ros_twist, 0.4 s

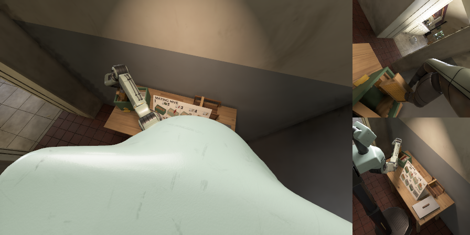R 532 576 255, 38 10 -92, -22 98 1, 6, tips 19 38 149, 21 72 151, 8 54 76, -13 51 68. Base. Camera 87 15 966, 39 10 -91, 25 -97 0

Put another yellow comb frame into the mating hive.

twist: {linear: {x: 0.002, y: -0.002, z: -0.072}, angular: {x: 0.02, y: 0.00, z: -0.02}}
gripper: {position: 0.000}
thumb: {thumb_x: 0.000, thumb_y: 0.000, thumb_z: 0.000}
index: {index_x: 0.000, index_y: 0.000, index_z: 0.000}
middle: {middle_x: 0.000, middle_y: 0.000, middle_z: 0.000}
ring: {ring_x: 0.000, ring_y: 0.000, ring_z: 0.000}
cmd_vel: {linear: {x: 0.000, y: 0.000}, angular: {z: 0.000}}
